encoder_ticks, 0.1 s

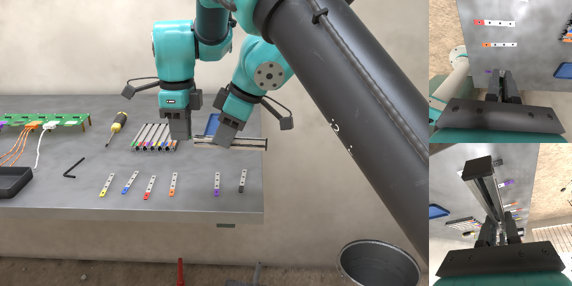R joints -25 43 108 -34 17 12, 646 25 121, 31 29 -91, -68 73 0, 20. L joints -18 50 81 -23 57 -106, 713 88 126, 0 0 -100, 68 -74 0, 9. Camera 38 476 463, 74 -52 -42, -59 -81 -4
1759,2534,3272,1656,2246,2179,20,1843,2616,2974,1791,2697,847,9

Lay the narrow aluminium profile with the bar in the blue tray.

1758,2535,3270,1659,2250,2176,0,1840,2615,2977,1792,2697,849,0
